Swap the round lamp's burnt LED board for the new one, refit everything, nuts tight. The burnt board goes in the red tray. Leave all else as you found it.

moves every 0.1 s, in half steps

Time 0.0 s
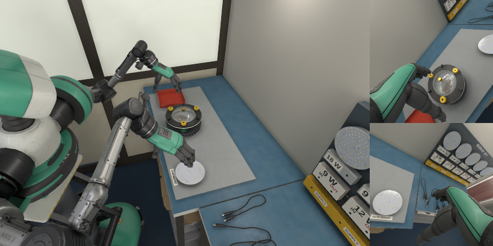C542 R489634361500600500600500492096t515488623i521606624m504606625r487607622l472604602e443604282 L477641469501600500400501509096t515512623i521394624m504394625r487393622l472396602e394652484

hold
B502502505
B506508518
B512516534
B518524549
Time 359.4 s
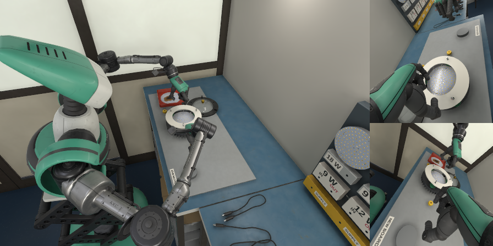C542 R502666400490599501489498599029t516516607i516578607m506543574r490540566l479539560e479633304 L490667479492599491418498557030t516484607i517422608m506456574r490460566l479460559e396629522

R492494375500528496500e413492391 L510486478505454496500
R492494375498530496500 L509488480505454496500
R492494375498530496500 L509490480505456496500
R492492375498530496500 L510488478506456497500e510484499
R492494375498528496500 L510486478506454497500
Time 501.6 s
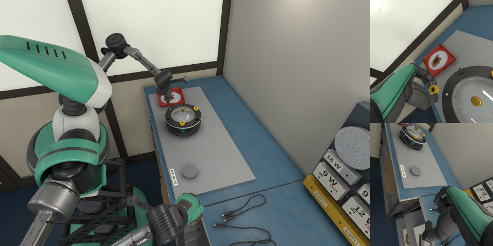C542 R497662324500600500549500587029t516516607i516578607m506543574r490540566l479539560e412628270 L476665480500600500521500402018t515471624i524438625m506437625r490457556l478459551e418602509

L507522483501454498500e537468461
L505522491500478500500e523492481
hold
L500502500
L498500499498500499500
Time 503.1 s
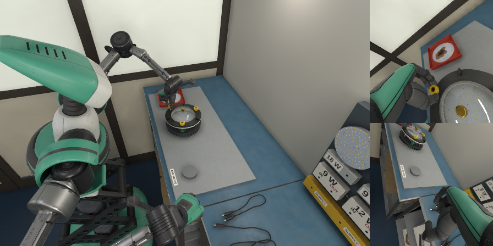C542 R497662324500600500549500587029t516516607i516578607m506543574r490540566l479539560e412628270 L479671479500600500542500409018t515471624i524438625m506437625r490457556l478459551e425599503

L500510500
L500510500
L500508500
hold
hold
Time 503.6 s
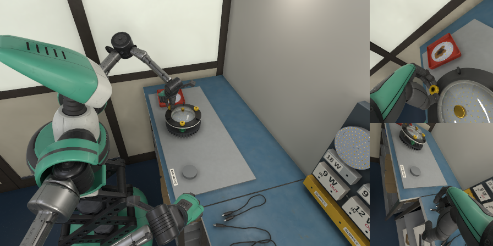C542 R497662324500600500549500587029t516516607i516578607m506543574r490540566l479539560e412628270 L479674479500600500542500409018t515470624i524438626m506437625r490457556l478459551e426600503

L499500497500548500500
L499500497500596500500e452496527
L498500496500614500500
L496500495499616502500e414534556
L496502495499616502500e398574568
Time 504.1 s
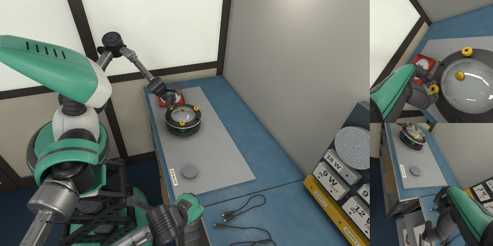C542 R497662324500600500549500587029t516516607i516578607m506543574r490540566l479539560e412628270 L479674479499600500457500410018t515469624i524437626m506436625r490457556l478459551e412603512

L495502497497616501500e382598563
L494502499499614502500t501489497i498509497m500509497
L494502499500612500500
L496502500498608499500
L496504500497602501500
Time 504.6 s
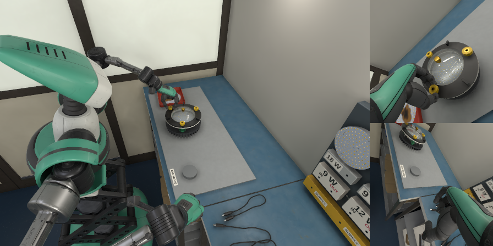C542 R497662324500600500549500587029t516516607i516578607m506543574r490540566l479539560e412628270 L479674479500600501400500490018t515469624i524437625m506436626r490457556l478459551e384624522

L496504500497598501500
L495504501497596501500
L496504502499598502500
L496504502499600502500
L496504502496602502500
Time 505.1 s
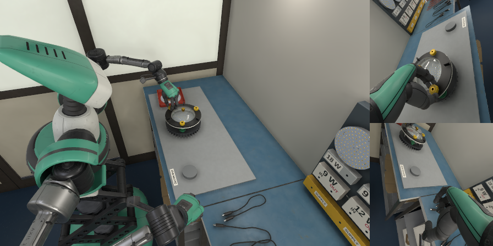C542 R497662324500600500549500587029t516516607i516578607m506543574r490540566l479539560e411628270 L479673479501600501431500572017t515470624i524437625m506437625r490457556l478459551e382626522

L498504503498606503500
L498504503498612503500
L499504502498616503500e607468484
L501504503500618504500
L501502503501618503500
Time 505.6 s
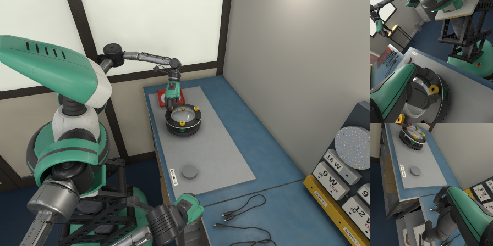C542 R497662324500600500549500587029t516516607i516578607m506543574r490540566l479539560e411628270 L479674479501600500518499598017t515470624i524438625m506437625r490457556l478459551e406619519

L502502501499616502500e599488461
L502500501501616503500e592478454
L500498500501614503500
L500498500501578503500e545488471
L500498500501532503500
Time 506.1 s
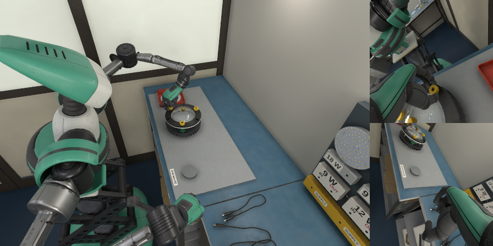C542 R497662324500600500549500587029t516516607i516578607m506543574r490540566l479539560e412628270 L479674479500600500592500539018t515470624i524438625m506437625r490457556l478459551e426616510

hold
L500498500
hold
hold
L500496500
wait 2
L500500500t500492498i499504499m500504498
L500500500500492500500t500499500i500501500m500501500
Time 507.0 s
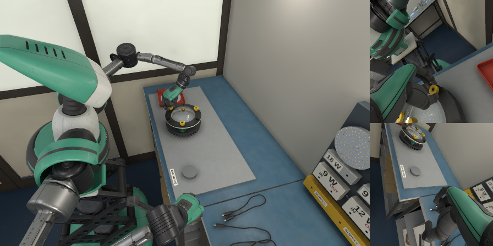C542 R497662324500600500549500587029t516516607i516578607m506543574r490540566l479539560e411628270 L479674479500600500592500539018t515471624i524438625m506437625r490457556l478459551e426615509

L500496500501452498500t500501500i500499500m500499500
L500492500501406498500t500501500i500499500m500499500e446506533
L500490500499384497500t500502500i500498500m500498500e426504540
L500494500498382499500t500503500i500498500m500497500e410508543
L498496499498382499500t500505500i499494500m500495500r500501502l500501502
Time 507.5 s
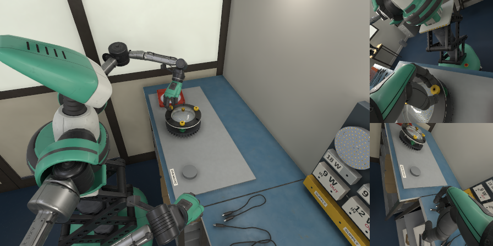C542 R497662324500600500549500587029t516516607i516578607m506543574r490540566l479539560e411628270 L479672479500600501537499593024t515473624i524435626m506434626r490457556l478459551e412617517

L498500499500380500500t500503500r500501504l500501503
L500498500501380498500i500497500r500503505l501502506e393526521
L498500499501382498500r500501506l500500504
L498500499499388497500m500499500l500500502
L500500500499396497500r500499503l500500502
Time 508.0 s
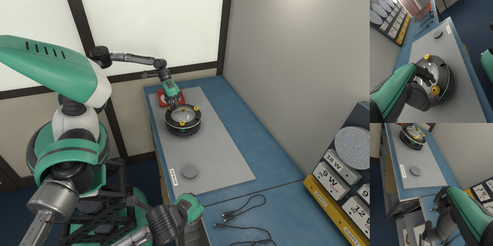C542 R497662324500600500549500587029t516516607i516578607m506543574r490540566l479539560e412628270 L479672479499600501435499576031t515476624i524430626m506431625r490460563l478460556e386624522

L501500498501402498500m500499500r500500502
L501498498501404498500r500500502
L501498498501404498500i500499500l501500502
L500498500500402500500
L502500501500400500500i500498500
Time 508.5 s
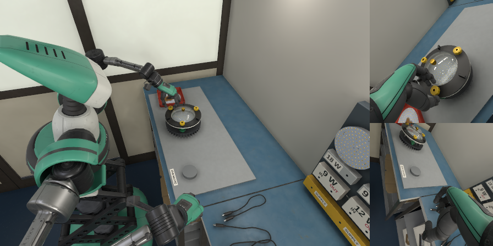C542 R497662324500600500549500587029t516516607i516578607m506543574r490540566l479539560e412628270 L479672479500600500400500496031t515476624i524431626m506430625r490459566l479461559e381626522

L502500501502392501500e579450495
L502498501502384501500e607430484
L502496501503382499500
L502498501504380500500e626434455
R500498500 L500500500503380502500e619446447
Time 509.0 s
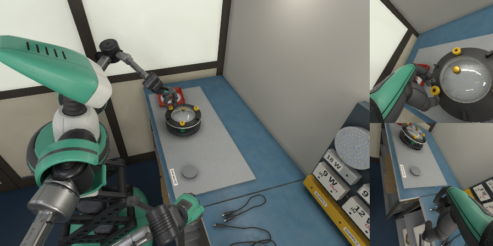C542 R497662324500600500549500587029t516516607i516578607m506543574r490540566l479539560e412628270 L479672479501600499454499411031t515476624i524430625m506430625r490459566l479460559e407611517

L500504500502380504500e604464445
L498506499501380503500e588466440
L498508499501380503500e569462441
L500502500502414501500e541468457
L500500500502462501500
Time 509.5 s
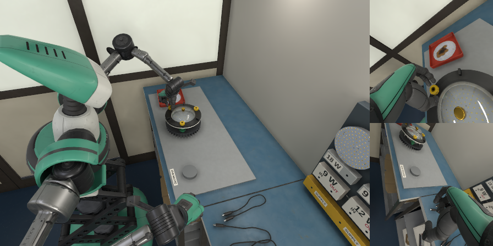C542 R497662324500600500549500587029t516516607i516578607m506543574r490540566l479539560e412628270 L479673479501600500551500414030t513475624i524430625m506430625r490459566l479460559e427602503

Lt503501500
hold
Lt503500501i500502500m500501500
L502500501500502500500t502497501i500505500m500505500
L502500501500504500500t502496501i500505500
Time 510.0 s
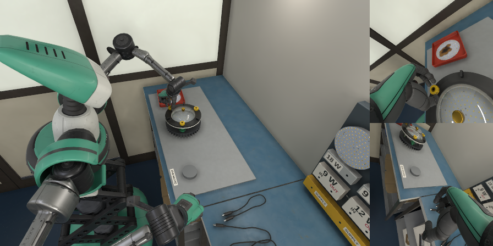C542 R497662324500600500549500587029t516516607i516578607m506543574r490540566l479539560e412628270 L479673479500600500554500416027t514473624i524432626m506432625r490459566l479460559e427602503

L502502501500504500500t501495500i500506500m500505500
L500502500499506502500t501495500i500506500m500505500
L499500497499538502500t501500500i500506500m500501500
L499500495500584500500t501497499i500502499m500502499e463490520
L498500496500610500500t500491497i499504498m500504498r500500499l500500499
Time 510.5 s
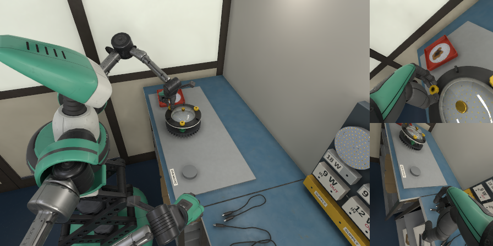C542 R497662324500600500549500587029t516516607i516578607m506543574r490540566l479539560e412628270 L479673479500600500525500403019t515471625i524437626m506435626r490459566l479460559e424601505

L495500497499618502500t501486496i498506498m500507497r500500497l500500497e420506546
L495502497499620502500t501485496i498508498m500508497e402538561
L495502497500620500500t500486496r500500497l501500497e388580569
L496500500498618499500t500487496r500500497
L495500501497614501500i499509497l501499498
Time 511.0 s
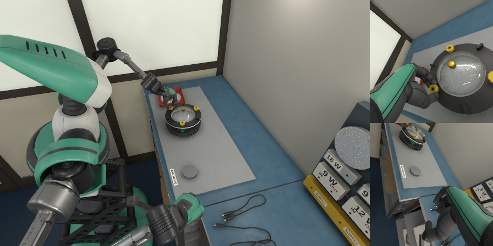C542 R497662324500600500549500587029t516516607i516578607m506543574r490540566l479539560e412628270 L479673478499600500433500426017t515468624i524437626m506435625r490460562l479460556e398614520

L495502501500610500500r500500497l500500498
L495502501500606500500
L496502502498600499500r500499497l500500498
L496502502497598501500
L498502503497596501500
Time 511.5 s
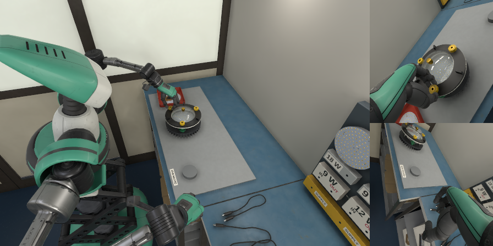C542 R497662324500600500549500587029t516516607i516578607m506543574r490540566l479539560e412628270 L478673479500600501403499524017t515468624i525437625m506435625r491459558l479460553e379627522

L498502503497596501500m500509497r499499498l500499499
L499502506497598501500
L500502504499602502500
L500502504499610502500
L501502505499618502500
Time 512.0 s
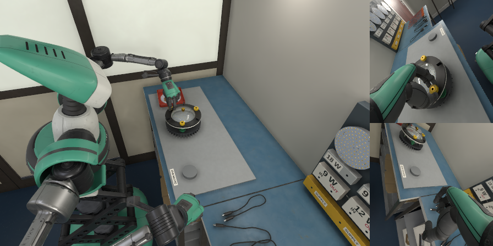C542 R497662324500600500549500587029t516516607i516578607m506543574r490540566l479539560e411628270 L478673480500600501461499592017t515468624i525437625m506435625r490458556l478459552e391623522

L502502504498620503500
L503500502498620503500
L503500502499618502500e607482463
L504500500499618502500e598476455
L503500499501620503500
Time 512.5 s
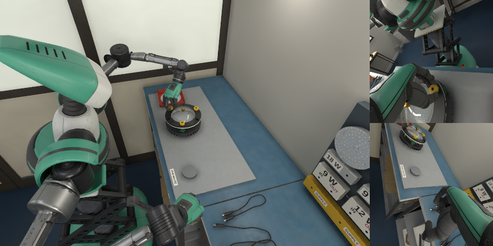C542 R497662324500600500549500587029t516516607i516578607m506543574r490540566l479539560e412628270 L479673480501600500565500576017t515468624i525437625m506435625r490458556l478459552e418618514

L501500498501602503500e562486462
L501500498501556503500
hold
hold
hold
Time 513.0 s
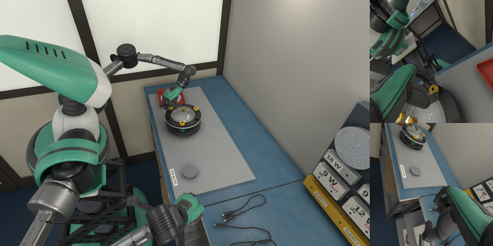C542 R497662324500600500549500587029t516516607i516578607m506543574r490540566l479539560e412628270 L479674480500600500592500539017t515469624i525438625m506436625r490458556l478459552e427616509

L500498500t500492498i499505499m500504499r500499500
L500496500500492500500t500499500i500501500m500501500r500500499
L500492500501452498500t500501500i500499500m500499500r500501500
L500490500501406498500t500501500i500499500m500499500r500501500e447502532
L498492499501384498500t500502499i500499499m500498499e426506540
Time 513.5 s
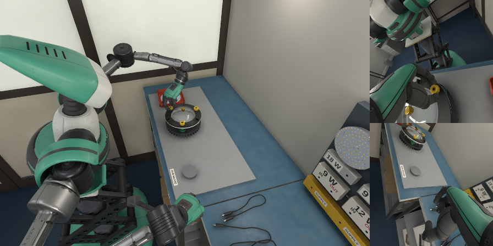C542 R497662324500600500549500587029t516516607i516578607m506543574r490540566l479539560e412628270 L479672480500600501565499576021t515470624i525435626m506434626r490459556l478459552e421617513

L498496499501382498500t500503500i500498500m500498500r500499500e411510541
L500498500498382499500t500505500i499495500m500496500r500501502l500501502
L500498500499380497500t500505500m500498500r500499504
Re502500501 L497500501501380498500r500501505l500501505e392522523
L498498499499382497500l500501503
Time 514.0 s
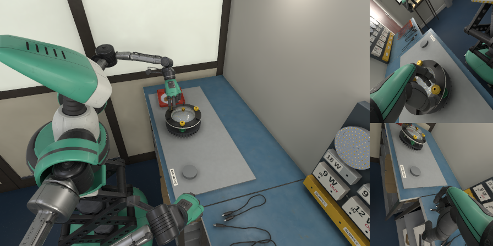C542 R497662324500600500549500587029t516516607i516578607m506543574r490540566l479539560e412628270 L479672480499600501461499592030t515476624i524430626m506431625r490459561l478460555e395621521

L499498497499390497500r500500502
L499498497501396498500m500499500r500500502l501500502
L501500498501400498500r500500502
L501498498499404497500r500500502
L500498500501404498500r500500502l500500502
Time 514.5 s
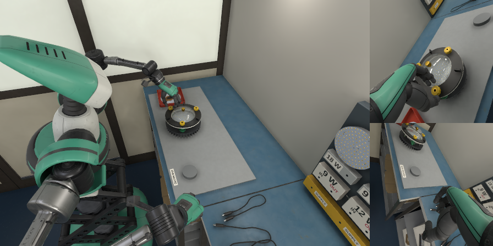C542 R497662324500600500549500587029t516516607i516578607m506543574r490540566l479539560e412628270 L479672479500600500403500523031t515476624i524431625m506430625r490459564l479460558e380627522

L500500500501402498500r500500502
L503500499501400498500i499499500
L503500499500394500500e577450494
L502500501502386501500
L502498501502380501500
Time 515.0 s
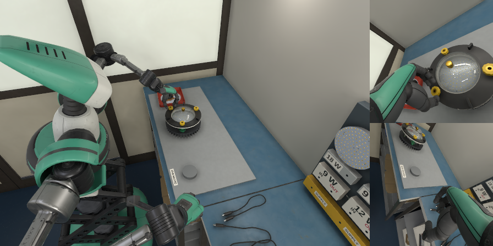C542 R497662324500600500549500587029t516516607i516578607m506543574r490540566l479539560e412628270 L479672479501600499427500432031t515476624i523430625m506430625r490459566l478461559e395618521

L500498500502380501500i501500500e625438457
L500500500503380502500
L500504500503380502500e606458441
L498510499501380503500e586458439
L497506501501380503500e567458442
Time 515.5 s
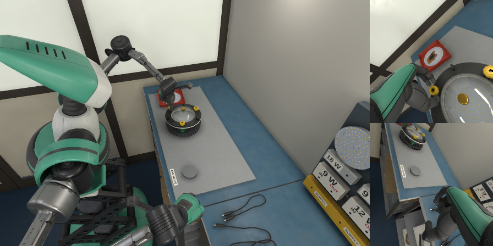C542 R497662324500600500549500587029t516516607i516578607m506543574r490540566l479539560e411628270 L480673479501600499518499402031t515476624i524430625m506430625r490459566l478461559e422606508

L498502499501414503500
L501498498502462501500
hold
Lt503502501
Li500502500m500501500
L500502500499502502500t502497501i500505500m500505500
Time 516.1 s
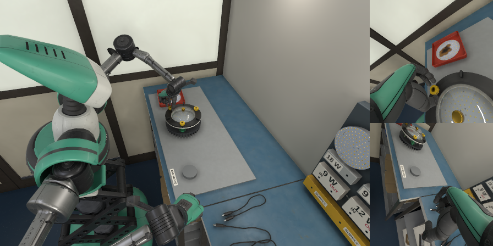C542 R497662324500600500549500587029t516516607i516578607m506543574r490540566l479539560e411628270 L479673479500600500554500416029t513475624i524431625m506430625r490459566l478461559e428603504

L500502500500504500500i500505500
L502502501500504500500t502496500i500506500m500505500
L500500500500506500500t501496500i500506500m500505500
L499500497500538500500t501499500i500504500m500500499e485490505
L500500496500584500500t501496499i499502499m500502499
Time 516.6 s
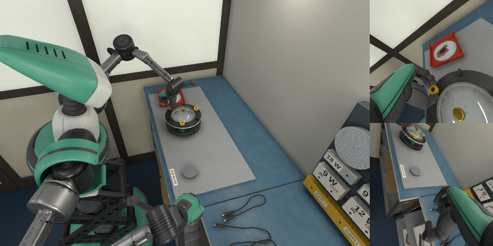C542 R497662324500600500549500587029t516516607i516578607m506543574r490540566l479539560e411628270 L479673479500600500542500409020t515471625i525437626m506435626r490459566l478461559e426603504

L499500495499610502500t501491497i498504498m500505498r500500497l501500498e440494535
L495500497499618502500t501487496i498507497m500508497
L495500497499618502500r500500497l501500497
L495500497500618500500t500489497r500500497e388562562
L494500499498618499500l500500498e378592554
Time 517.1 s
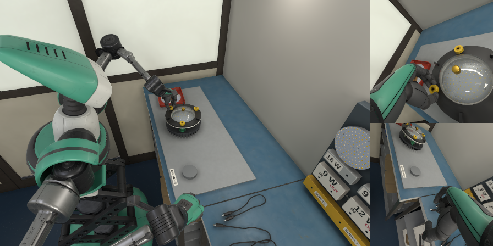C542 R497662324500600500549500587029t516516607i516578607m506543574r490540566l479539560e412628270 L479674478499600500441500419018t515469624i524437625m506435625r490459562l479461556e404609517

L495500501497616501500r500500497l500500498
L495500501500610500500l500500498
L495500501500604500500m500507498r500499497l500499498
L496500502497600501500
L496502502497598501500t499490497r500499498l500499498
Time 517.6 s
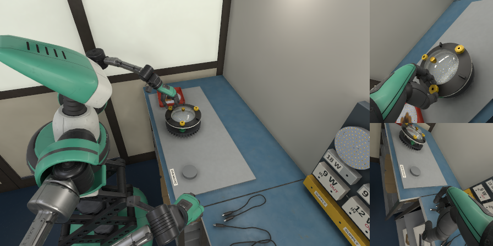C542 R497662324500600500549500587029t516516607i516578607m506543574r490540566l479539560e411628270 L478673479499600501400499497018t515468624i524436625m506435625r490459558l479460553e380627522

L498502503497596501500
L498500503497596501500r499499498l500499498
L500500504497596501500
L500502504496602502500
L501502505498610503500
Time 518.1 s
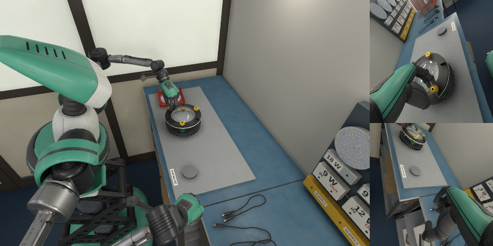C542 R497662324500600500549500587029t516516607i516578607m506543574r490540566l479539560e411628270 L478673479500600501443499582018t514468624i524436625m506435625r490458556l478458551e387625522

L501502505498616503500e601468490
L504500505499618502500
L505500503499618502500e610474470
L505500503498620503500
L504500500498620503500e600484456
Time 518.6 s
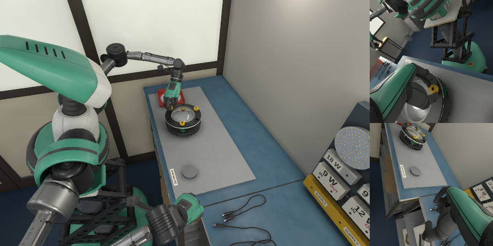C542 R497662324500600500549500587029t516516607i516578607m506543574r490540566l479539560e411628270 L479673480501600500547499588018t514468624i524436625m506435625r490458556l478458551e414618516

L503500499501618503500e585482454
L501498498501600503500
L501498498501556503500
hold
hold
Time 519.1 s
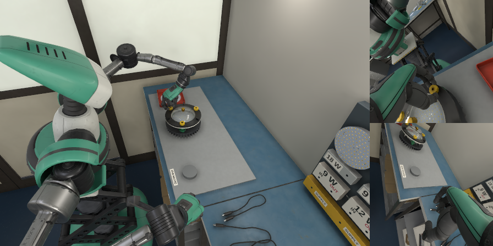C542 R497662324500600500549500587029t516516607i516578607m506543574r490540566l479539560e412628270 L479674480500600500592500538018t514469624i524437625m506435625r490458556l478458551e426616509

hold
hold
L500496500t499491498i499506499m500506498r500499500
L500494500500492500500t500496499i500502499m500502499e498490499
L501492498501452498500t500501500i500499500m500499500r500501500e476496514
L501490498501406498500m500499500r500501500e447502532
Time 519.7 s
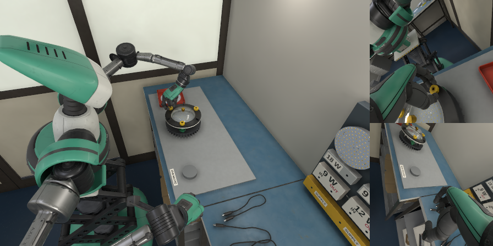C542 R497662324500600500549500587029t516516607i516578607m506543574r490540566l479539560e411628270 L479673479500600501586500552019t514469624i524435625m506434625r490458556l478458551e424615510

L498492499500384500500t500502500i499499500m500499500e426506540
L497496501500382500500t500503500i500499500m500497500e412512544
L499498502499382497500t500505500i500496500m500496500r500500501l500500501
L497502501499380497500r500500503l500501504e392522530
L498500499499380497500t501503501r500501503l500501503
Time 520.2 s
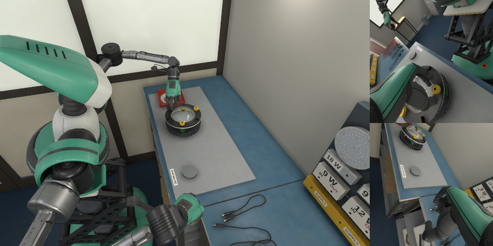C542 R497662324500600500549500587029t516516607i516578607m506543574r490540566l479539560e411628270 L479672480500600501494499600028t514474624i524432625m506431625r490458557l478459552e401619520

L498498499501382498500i500499500r500501507l501502505
L498500499501388498500t501501500i500499500r500501505l501500503
L499500497499396497500t500501500r500500504l500500503
L499500497499400497500r500500502l500500502
L501498498501404498500r500500502
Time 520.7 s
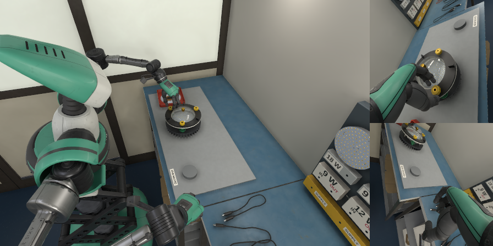C542 R497662324500600500549500587029t516516607i516578607m506543574r490540566l479539560e411628270 L479672479499600500412499547031t515476624i524430625m506430625r490459564l478460558e381626522

L501498498501404498500
L501498498501402498500r500500501l501500501
L500500500501400498500
L500500500500394500500
L501500498502386501500l500501501
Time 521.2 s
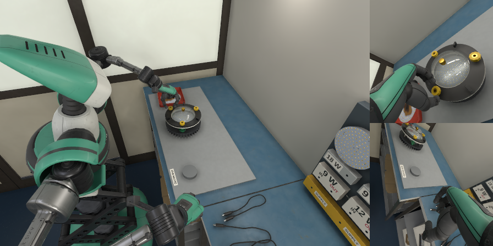C542 R497662324500600500549500587029t516516607i516578607m506543574r490540566l479539560e411628270 L479672479500600499409500458031t515476624i524430625m506430625r490460566l479460559e389622522

L501500498502382501500e626440471
L500500500502380501500e624440459
L499502502503380502500
L498504499503380502500e604450440
L498508499501380503500e585440434
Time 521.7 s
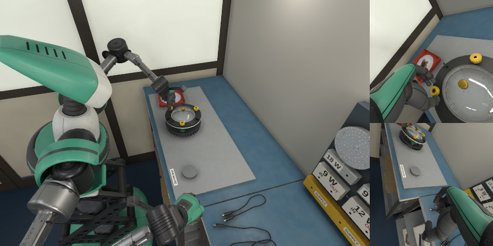C542 R497662324500600500549500587029t516516607i516578607m506543574r490540566l479539560e411628270 L479673479501600499496499400031t515476624i524430625m506430625r490460566l478461560e418609512

L498504499501380503500e567448437
L498502499501414503500e542468455
L500500500502462501500
Lt503501500
hold
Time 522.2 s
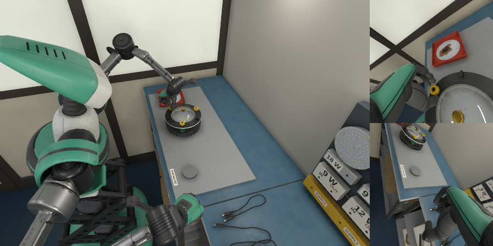C542 R497662324500600500549500587029t516516607i516578607m506543574r490540566l479539560e412628270 L479673479501600500554500416030t512475624i524430625m506430625r490460566l478461560e427601503

Lt503500500i500501500m500501500
L500500500499502502500t502497501i500505500m500505500
L502502501500504500500
L502502501500504500500t501497500i500505500m500505500
L500500500500506500500t501496500i500505500m500505500
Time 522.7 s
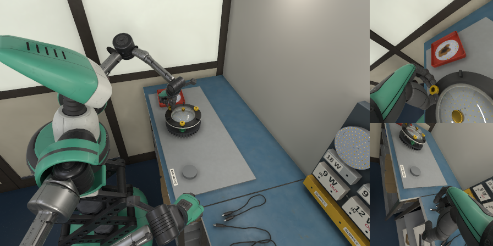C542 R497662324500600500549500587029t516516607i516578607m506543574r490540566l479539560e411628270 L479673479500600500552500415021t514471624i524435625m506434625r490460566l478461560e427601503

L499500497500538500500t501501500i500505500m500500499
L500500496499584502500t501499499i499501499m500501499e465494521
L498502496499610502500t501493498i499503498m500504498r500500499l500499499
L495500497500618500500t501488497i499506498m500507498r500500497l501500497e420506546
L495500497500620500500t501486497i499508498m500508498l501499497e403538559
